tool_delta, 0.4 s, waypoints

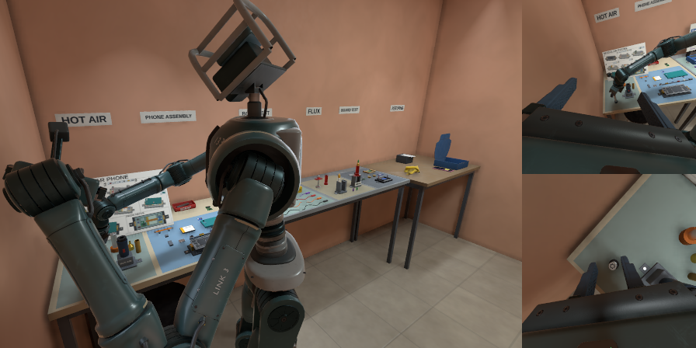R -603 529 753, -45 89 2, 4 0 100, 42. L -387 164 475, -54 25 81, 81 43 40, 110. Base. Camera 637, 0 29 96, 100 0 0

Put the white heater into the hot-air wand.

R489503519500500500500 L500500500 B500500500
